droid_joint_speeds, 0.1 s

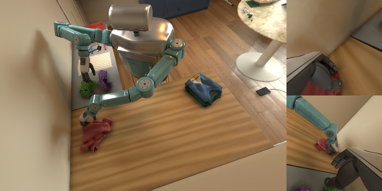R joints 150 68 -103 144 88 -77 66, 421 -211 195, 0 0 -100, 98 20 0, 41, tips 15 19 124, 21 75 125, 4 75 125. L joints 98 -11 -87 49 70 -50 17, 640 -159 17, 2 -2 -100, -69 72 -3, 30, tips 15 -24 125, 21 -69 125, 4 -69 125. Torso joints 152. Base. Camera 789 379 818, -46 -30 -83, -39 91 -12

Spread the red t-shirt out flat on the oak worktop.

[0.00, 0.00, 0.00, 0.00, 0.00, 0.00, 0.00, 0.57, 0.000, 0.000, 0.000, 0.000, 0.000, 0.000, 0.000, 0.000, 0.000, -0.01, -0.02, 0.04, -0.12, 0.05, 0.01, -0.13, 0.68, 0.000, 0.000, 0.000, 0.000, 0.000, 0.000, 0.000, 0.000, 0.000, 0.000, 0.000, 0.000, 0.00]
